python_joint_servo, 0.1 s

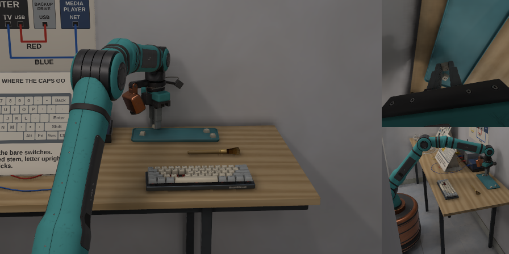R joints -32 34 69 0 77 -137, 844 481 797, 0 0 -100, -19 -98 0, 17. Base. Camera -563 -982 1486, 69 64 -33, 68 -73 1
arm.servo_j([-0.551, 0.596, 1.202, -0.001, 1.341, -2.398])
arm.gripper.move(0.017)
base.move(0.000, 0.000, 0.000)

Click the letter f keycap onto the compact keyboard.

arm.servo_j([-0.536, 0.541, 1.252, -0.001, 1.348, -2.273])
arm.gripper.move(0.011)
